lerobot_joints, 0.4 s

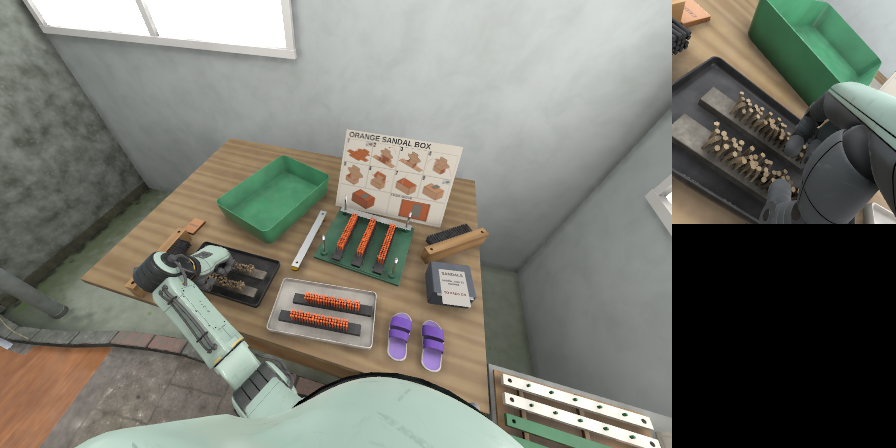R joints -77 26 90 -35 -97 56, 318 563 55, 2 -1 -100, 98 20 2, 16, tips 23 32 129, 23 81 131, 8 52 89, -14 49 79. Torso joints 605. Base. Head 28 48. Camera 100 37 784, 59 31 -74, 47 -88 0
{"j1.pos": -77.4, "j2.pos": 25.6, "j3.pos": 89.9, "j4.pos": -34.8, "j5.pos": -96.9, "j6.pos": 55.5, "grip.pos": 14, "thumb_x.pos": 22.6, "thumb_y.pos": 31.5, "thumb_z.pos": 128.6, "index_x.pos": 23.0, "index_y.pos": 81.4, "index_z.pos": 131.0, "middle_x.pos": 7.9, "middle_y.pos": 52.1, "middle_z.pos": 88.9, "ring_x.pos": -13.8, "ring_y.pos": 48.5, "ring_z.pos": 79.1, "t1.pos": 605.1, "forward.pos": 0.0, "left.pos": 0.0, "turn_left.pos": 0.0, "pan.pos": 27.9, "tilt.pos": 47.9}

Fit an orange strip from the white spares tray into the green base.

{"j1.pos": -77.4, "j2.pos": 25.8, "j3.pos": 90.2, "j4.pos": -34.8, "j5.pos": -97.3, "j6.pos": 55.2, "grip.pos": 15, "thumb_x.pos": 22.6, "thumb_y.pos": 29.9, "thumb_z.pos": 131.1, "index_x.pos": 22.5, "index_y.pos": 83.4, "index_z.pos": 133.9, "middle_x.pos": 7.4, "middle_y.pos": 52.0, "middle_z.pos": 91.9, "ring_x.pos": -13.9, "ring_y.pos": 48.6, "ring_z.pos": 78.7, "t1.pos": 605.0, "forward.pos": -0.1, "left.pos": 0.0, "turn_left.pos": 0.0, "pan.pos": 27.9, "tilt.pos": 47.9}
